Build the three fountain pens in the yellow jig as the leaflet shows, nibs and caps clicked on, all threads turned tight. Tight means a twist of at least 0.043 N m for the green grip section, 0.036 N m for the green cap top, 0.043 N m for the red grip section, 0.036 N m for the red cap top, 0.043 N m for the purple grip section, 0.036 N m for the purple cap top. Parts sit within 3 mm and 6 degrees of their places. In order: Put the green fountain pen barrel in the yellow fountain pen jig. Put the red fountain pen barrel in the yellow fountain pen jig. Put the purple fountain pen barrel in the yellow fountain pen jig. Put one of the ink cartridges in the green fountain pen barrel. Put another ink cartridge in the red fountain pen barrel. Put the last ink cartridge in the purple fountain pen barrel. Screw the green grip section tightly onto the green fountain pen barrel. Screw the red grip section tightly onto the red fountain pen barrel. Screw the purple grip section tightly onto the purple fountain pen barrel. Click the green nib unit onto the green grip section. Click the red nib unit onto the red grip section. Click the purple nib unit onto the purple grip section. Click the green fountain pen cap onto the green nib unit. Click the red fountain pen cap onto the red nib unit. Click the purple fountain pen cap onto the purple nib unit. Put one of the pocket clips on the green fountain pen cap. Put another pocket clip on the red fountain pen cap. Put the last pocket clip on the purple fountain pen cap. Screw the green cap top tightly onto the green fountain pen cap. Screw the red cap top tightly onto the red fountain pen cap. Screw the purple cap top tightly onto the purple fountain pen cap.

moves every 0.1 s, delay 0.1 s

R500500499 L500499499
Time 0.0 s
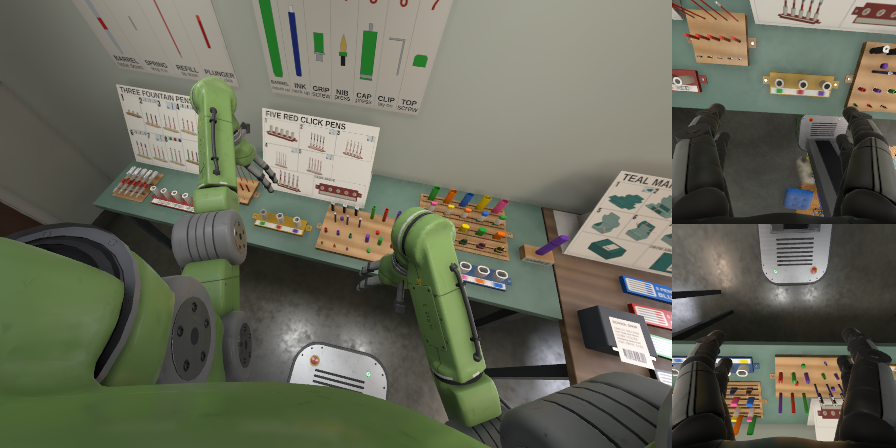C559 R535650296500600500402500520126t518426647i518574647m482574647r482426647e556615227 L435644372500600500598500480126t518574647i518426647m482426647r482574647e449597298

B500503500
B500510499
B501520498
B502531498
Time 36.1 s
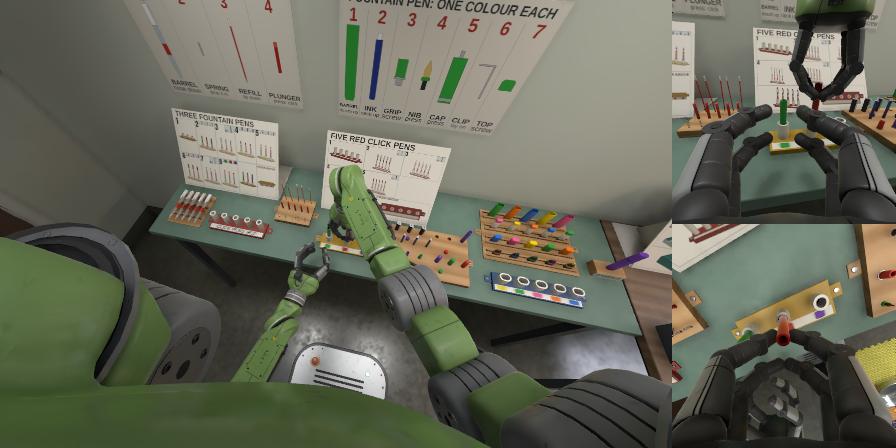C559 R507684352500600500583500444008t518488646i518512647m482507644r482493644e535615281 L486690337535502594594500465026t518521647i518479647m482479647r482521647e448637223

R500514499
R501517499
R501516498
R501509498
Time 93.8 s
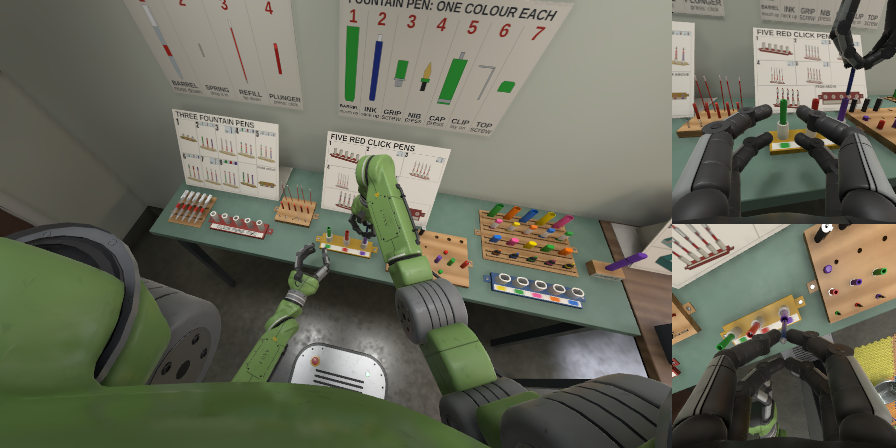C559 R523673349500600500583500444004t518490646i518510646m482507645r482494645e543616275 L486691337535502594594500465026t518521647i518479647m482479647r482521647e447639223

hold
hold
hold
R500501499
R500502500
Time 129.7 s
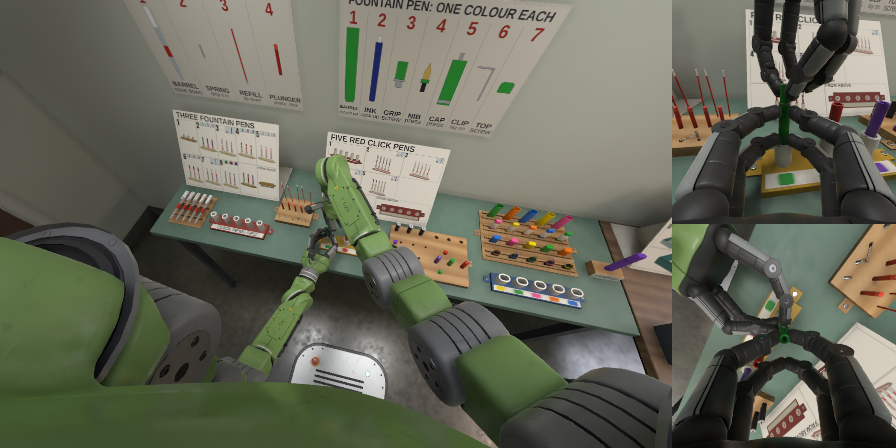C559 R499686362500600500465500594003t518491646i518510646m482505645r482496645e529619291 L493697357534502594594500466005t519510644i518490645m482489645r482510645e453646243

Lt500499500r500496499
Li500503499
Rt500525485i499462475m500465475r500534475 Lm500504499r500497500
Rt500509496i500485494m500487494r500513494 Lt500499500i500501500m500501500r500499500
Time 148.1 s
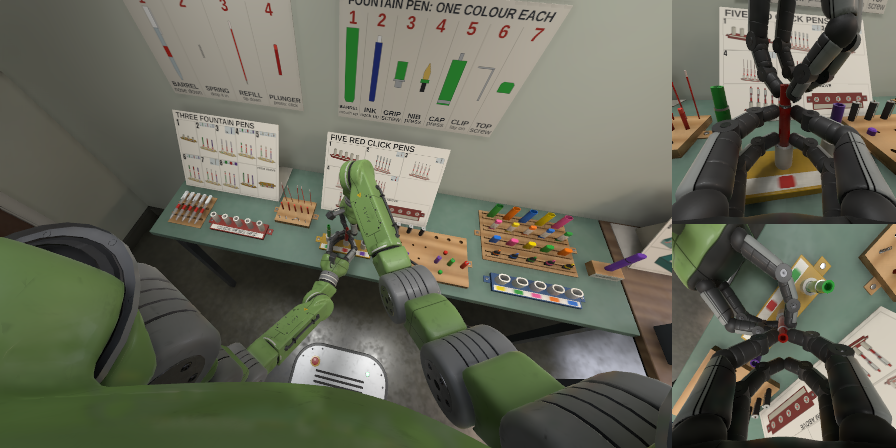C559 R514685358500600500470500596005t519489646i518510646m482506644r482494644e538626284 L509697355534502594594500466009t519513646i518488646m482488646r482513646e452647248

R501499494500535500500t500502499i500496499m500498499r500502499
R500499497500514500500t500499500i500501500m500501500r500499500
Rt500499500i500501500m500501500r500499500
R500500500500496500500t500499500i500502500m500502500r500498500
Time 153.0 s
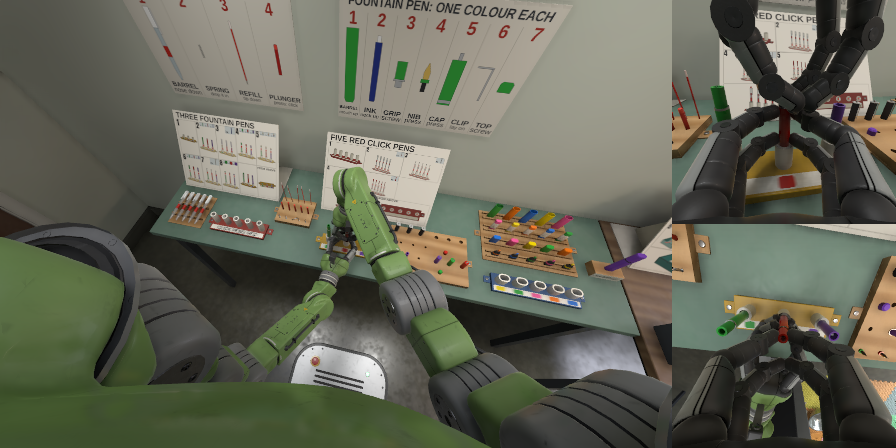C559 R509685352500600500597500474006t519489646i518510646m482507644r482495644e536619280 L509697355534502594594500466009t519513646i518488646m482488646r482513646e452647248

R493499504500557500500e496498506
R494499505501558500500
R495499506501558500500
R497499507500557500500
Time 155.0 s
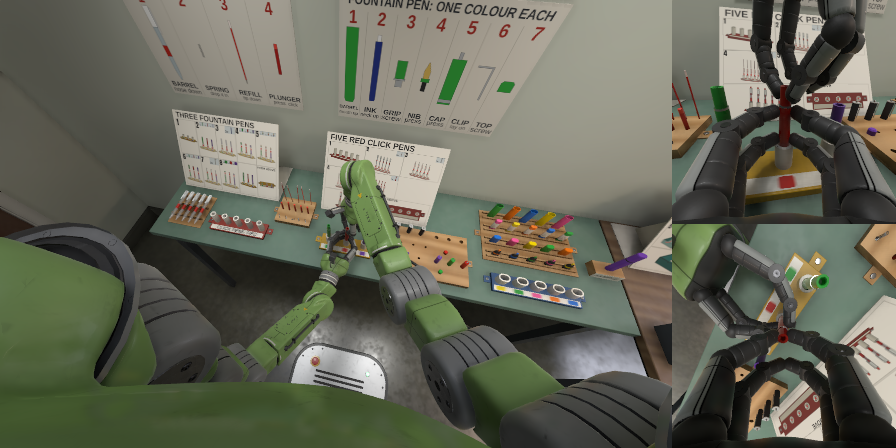C559 R514685357500600500481500598006t519489646i518510646m482507644r482495644e538626284 L509697355534502594594500466009t519513646i518488646m482488646r482513646e452647248

R500499493500535500500t500502499i500497499m500498499r500502499
R500499497500514500500t500499500i500501500m500501500r500499500
Rt500499500i500501500m500501500r500499500
R501500500500497500500t500498500i500502500m500502500r500498500
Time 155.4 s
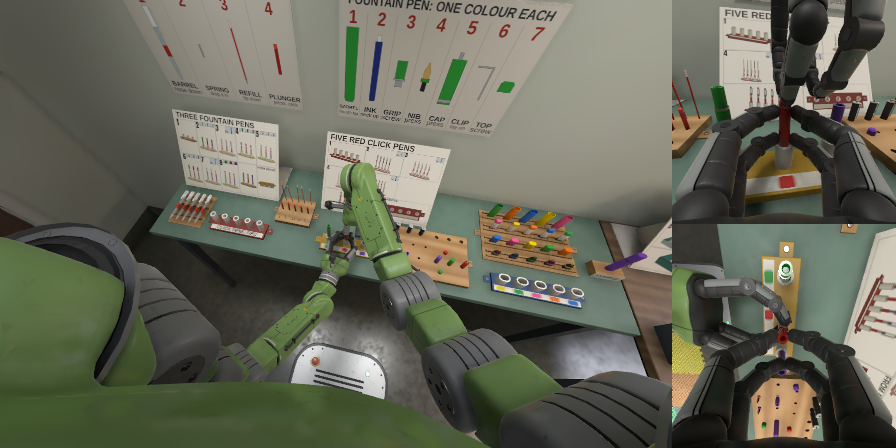C559 R514685356500600500513500599009t519487646i518512646m482508644r482493644e538627282 L509697355534502594594500466009t519513646i518488646m482488646r482513646e452647248

R500500502500478500500t500498500i500502500m500502500r500498500
R500499505500458500500t500497500i500503500m500503500r500497500
R498499507500448500500t500499500i500503500m500504501r500495501
R497499507500446500500t500499500i500503500m500505501r500494501
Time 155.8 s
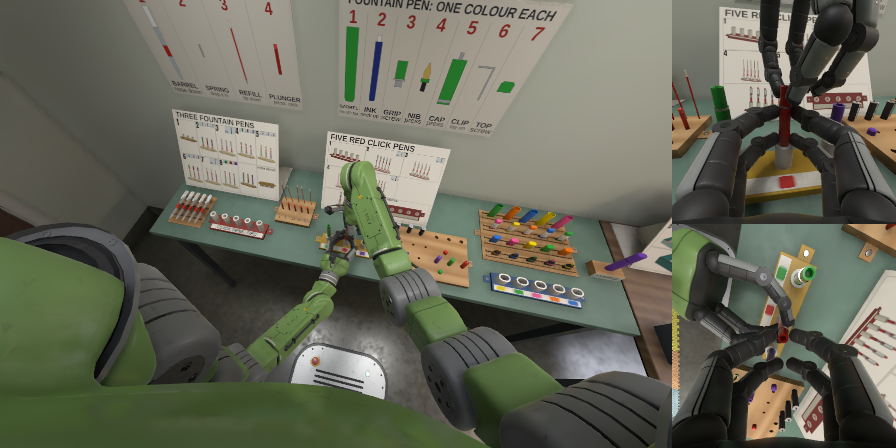C559 R514685357500600500472500596014t519484646i518514646m482510644r482491644e538626284 L509697355534502594594500466009t519513646i518488646m482488646r482513646e452647248

R496499506500447500500t500499500m500505501r500494501
R494499505500447500500i500502500m500504501r500495501
R493499504501447500500m500503501r500497501
R493499502500447500500m500502501r500498501
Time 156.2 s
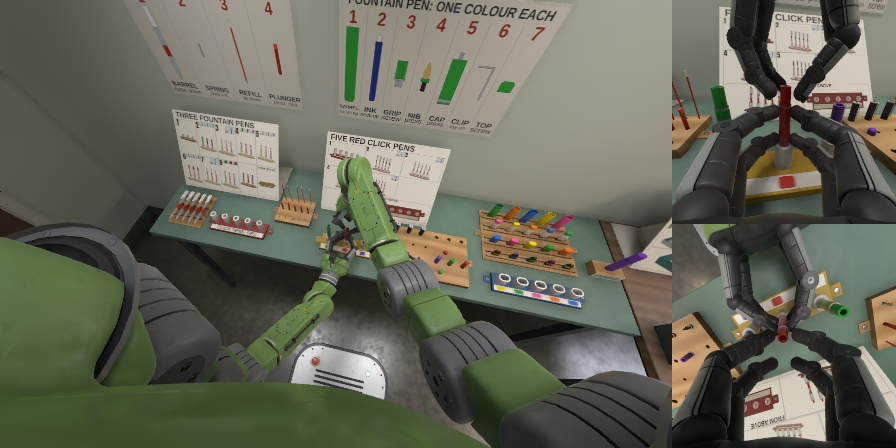C559 R511685360500600500408500539018t519483646i518517646m482516646r482484646e536622287 L509697355534502594594500466009t519513646i518488646m482488646r482513646e452647248

R493499500500447500500t500499501
R492499499500447500500
R492500497500446500500e497494500
R492499496500446501500e497495499
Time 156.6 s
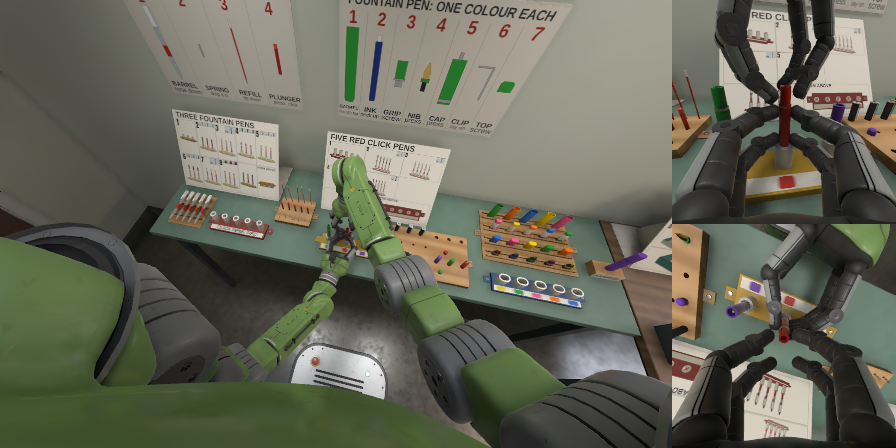C559 R508685361500600500404500471019t519482647i518517646m482517646r482483646e534621288 L509697355534502594594500466009t519513646i518488646m482488646r482513646e452647248

R494500494500447500500e498496497 Le502499502
R495499493501447500500 Lt500497499m500508496r500491496
R496499491500447500500 Lt500496499i500509496m500509496r500490496
R497499491500447500500
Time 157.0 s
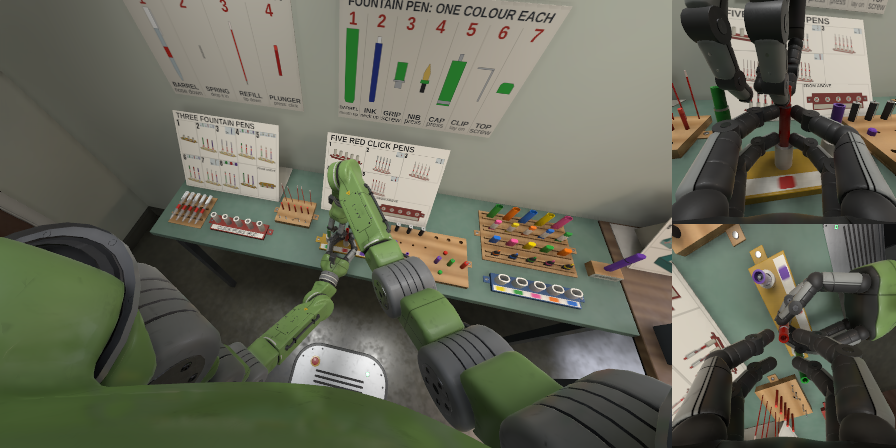C559 R506686358500600500453500412019t519482647i518517646m482517646r482483646e533620287 L509698355534502594594500466009t519514646i518488646m482488646r482513646e453647248

R499500491500447500500
R501500491500446500500 Li500506497m500508497r500491496
R503499491500447500500 Lt500496499i500505498m500507498r500492497
R504499492500450500500 Li500506497m500508497r500491496
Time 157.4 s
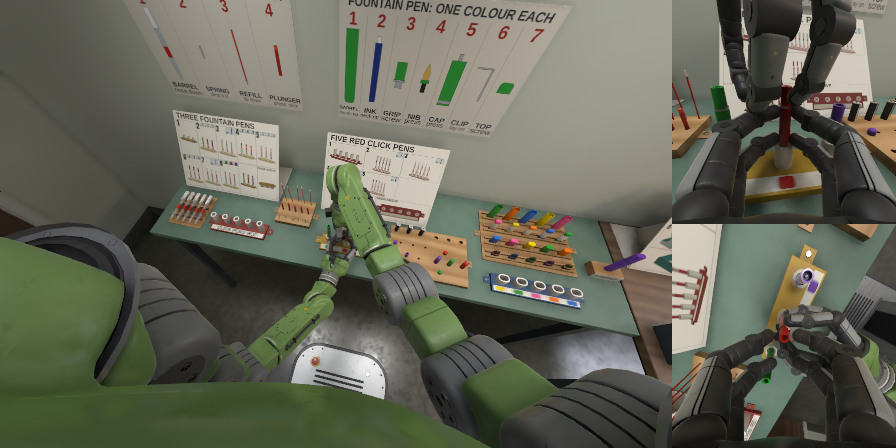C559 R506686354500600500539500408019t519482647i518517646m482517646r482483646e534620283 L509698355534502594594500466010t519514646i518488646m482488646r482513646e453647248

R503499494500467500500 Lt500495498i500508497m500509497r500490496
R501500497500486500500 Lm500509496
Lt500497499i500505498m500506498r500493497
hold
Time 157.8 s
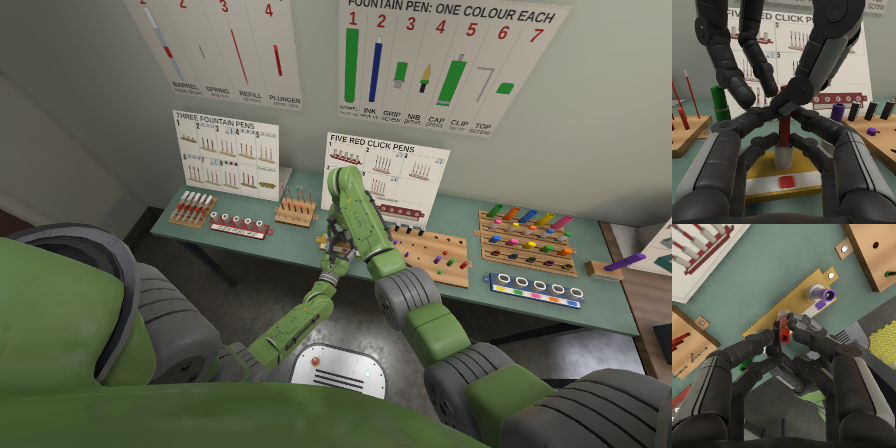C559 R506686353500600500565500424019t519482647i518517646m482517646r482483646e535621282 L509698355534502594594500466009t519513646i518488646m482488646r482513646e453647248

R501499499 Li500506498m500507498r500492497
R501499499500500500500 Lt500496498i500507497m500508497r500491496
Lt500495498i500508497m500509496r500490496
Rt500504499i500498500m500498500r500502500
R500499499500501500500t500506499i500495500m500496500r500504500
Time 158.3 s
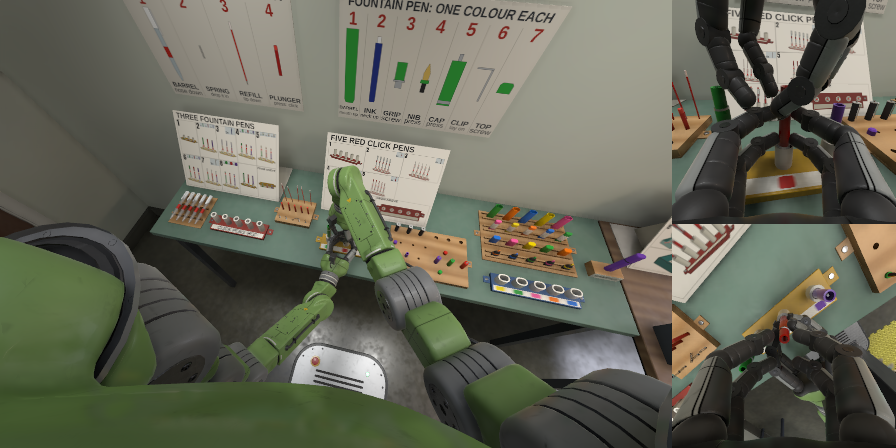C559 R506686353500600500565500424018t519483647i518517646m482517646r482483646e535620282 L509698355534502594594500466009t519513646i518488646m482488646r482513646e453647248

R501499499500502500500t500505500r500504500
Rt500504500i500495500m500496500r500504500
Rt500504500i500495500m500496500r500504500
Rt500499500i500498500m500496500r500504500
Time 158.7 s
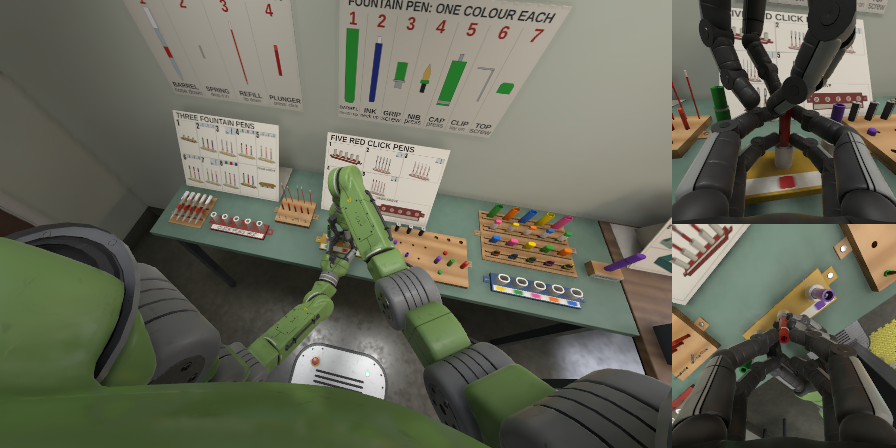C559 R506686353500600500564500423008t519488647i518512647m482512646r482488646e535620282 L509698355534502594594500466009t519513646i518488646m482488646r482513646e453647248

Rt500499500i500500499m500496500r500504500
R500500498i500500499m500496500r500505500
Rm500496500r500505500
Rt500501500m500498500r500502500
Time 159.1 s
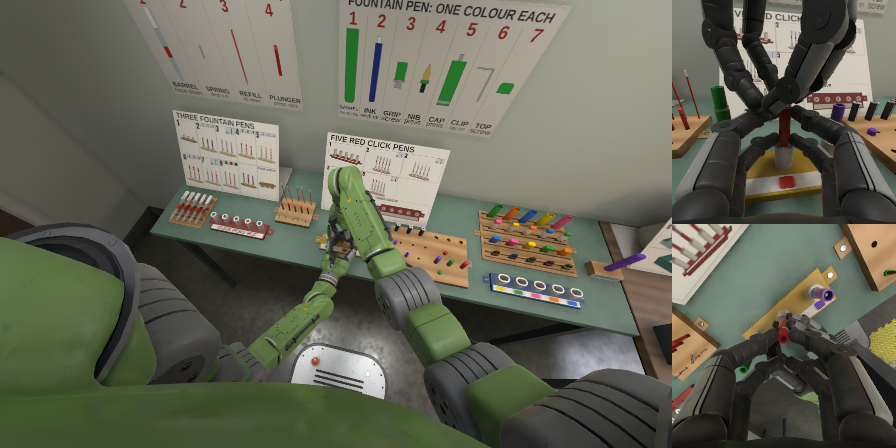C559 R506686353500600500564500423009t519487647i518513646m482508646r482493647e535621281 L509698355534502594594500466009t519513646i518488646m482488646r482513646e453647248

Rt500514494i500481492m500482491r500517491
Rt500526485i500464478m500466476r500534476
Rt500534477i500455465m500457463r500543463
Ri500457466r500542464
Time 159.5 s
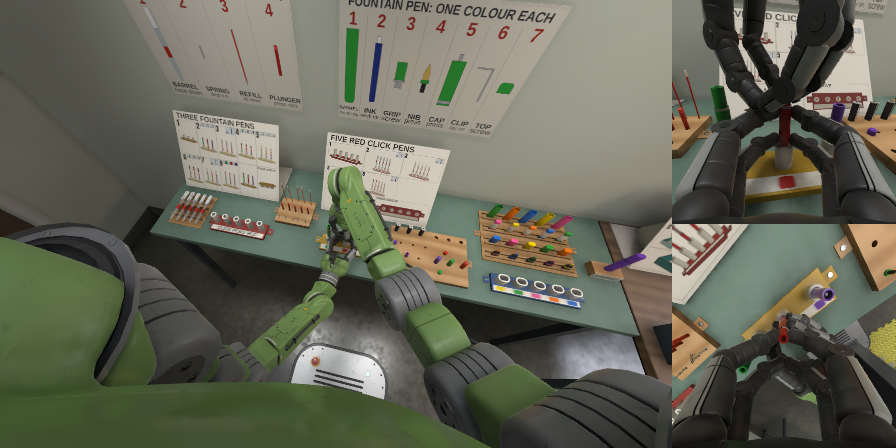C559 R506686353500600500564500423004t519490646i518510646m482505645r482495645e535621281 L509698355534502594594500466009t519513646i518488646m482488646r482513646e453647248

Ri500456466m500459465
Rt500532479
hold
R500498500500503500500
R499499502500519500500
R498499504500535500500
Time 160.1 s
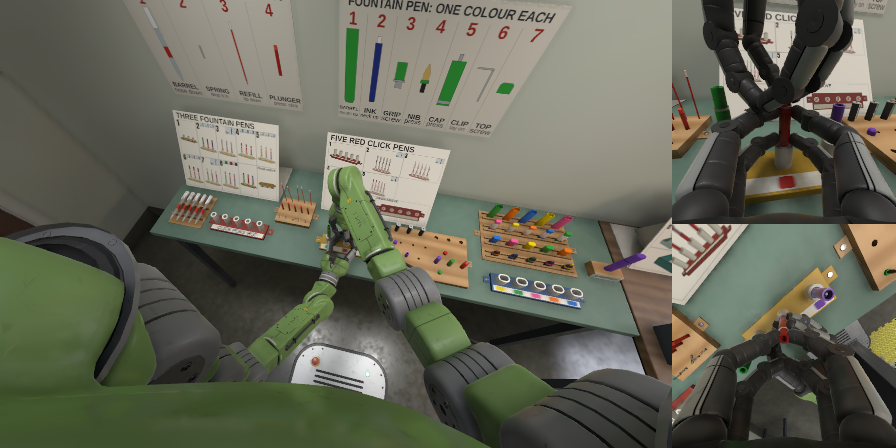C559 R506686353500600499560500420003t519491645i518510645m482505645r482496645e534621282 L509698355534502594594500466009t519513646i518488646m482488646r482513646e453647248

R498499505501543500500
R499499506501545500500
R500499506500545500500
R501499506500544500500
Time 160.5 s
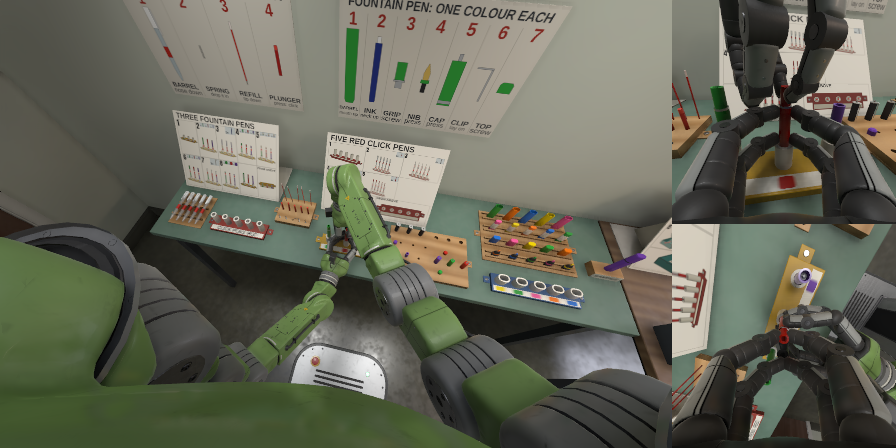C559 R505686356500600500501500400003t519491645i518510645m482505645r482496645e534621285 L509698355534502594594500466009t519513646i518488646m482488646r482513646e453647248

R503499506500544500500
R504499505500544500500
R504499504500540500500
R504499503501535500500
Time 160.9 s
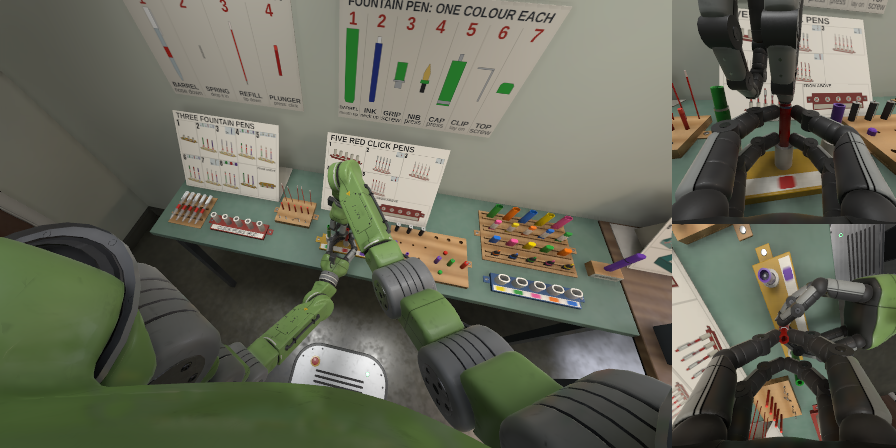C559 R506686359500600499441499419003t519491645i518510645m482505645r482496645e534620287 L509698355534502594594500466009t519513646i518488646m482488646r482513646e453647248

R504498502501533500500
R504499502500533500500
R505499501500532500500
R506499501500532500500
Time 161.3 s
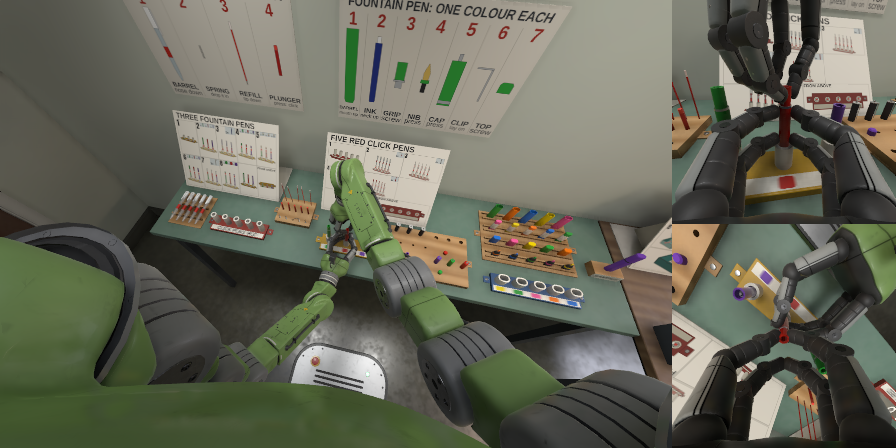C559 R508686360500600500409500458003t519491645i518510645m482505645r482496645e534621287 L509698355534502594594500466009t519513646i518488646m482488646r482513646e453647248

R506499500500533500500
R505498500500533500500
R505499498500532500500
R505499498500532500500
